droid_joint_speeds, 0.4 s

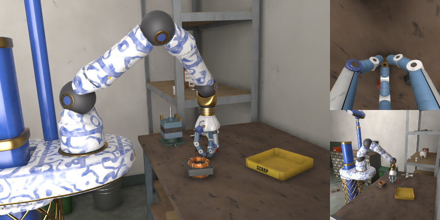R joints 35 50 50 108 -53 49 -67, 505 20 19, -1 -1 -100, -35 94 -1, 8, tips 0 -12 147, 10 6 147, -11 6 146. Torso joints 513. Base. Camera 117 -959 420, 22 95 -21, 97 -24 -5

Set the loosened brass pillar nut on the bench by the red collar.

[-0.01, 0.01, -0.01, -0.01, 0.00, -0.01, 0.01, 1.00, 0.000, -0.011, 0.009, 0.013, 0.010, 0.011, -0.014, 0.008, 0.012, 0.000, 0.000, 0.000, 0.000]
